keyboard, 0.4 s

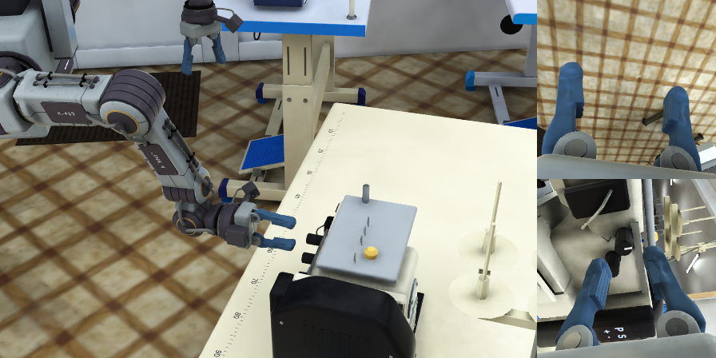R 3 840 1011, 95 0 -32, 3 -100 8, 30. L -157 691 1380, -1 99 -11, -75 -7 -66, 72. Base. Camera 1855, -2 58 81, 100 4 0

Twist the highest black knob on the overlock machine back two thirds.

R> a47 r11 w16 z42
